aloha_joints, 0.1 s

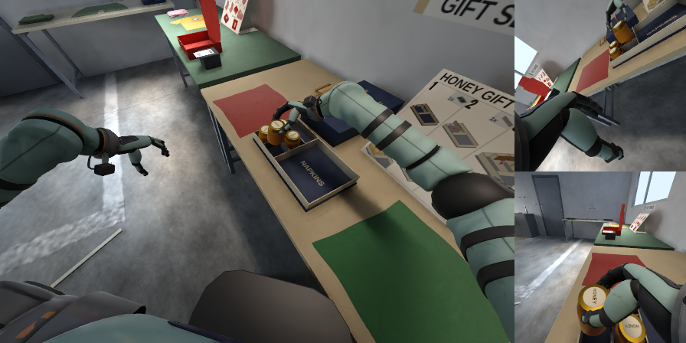R joints 76 30 -49 74 99 -58 51, 600 66 149, -29 61 -74, 90 43 0, 45, tips 13 10 105, 18 67 105, 4 68 105. L joints -13 77 31 131 98 -79 40, 389 381 144, 0 0 -100, -97 25 0, 63, tips 13 -1 105, 17 -78 106, 4 -77 105. Torso joints 201. Base. Camera 163 20 511, 56 16 -82, 22 -97 -4
[-0.229, 1.347, 0.534, 2.294, 1.712, -1.385, 0.706, 0.79, 0.013, -0.001, 0.105, 0.017, -0.078, 0.106, 0.004, -0.077, 0.105, 1.320, 0.525, -0.854, 1.294, 1.719, -1.004, 0.891, 0.56, 0.013, 0.010, 0.105, 0.018, 0.067, 0.105, 0.004, 0.068, 0.105, 0.201, 0.000, 0.000, 0.000]

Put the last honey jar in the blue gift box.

[-0.230, 1.346, 0.534, 2.294, 1.712, -1.385, 0.706, 0.79, 0.013, -0.001, 0.105, 0.017, -0.078, 0.106, 0.004, -0.077, 0.105, 1.313, 0.521, -0.856, 1.289, 1.712, -0.998, 0.880, 0.37, 0.014, 0.036, 0.099, 0.017, 0.051, 0.102, 0.004, 0.059, 0.103, 0.201, 0.000, 0.000, 0.000]
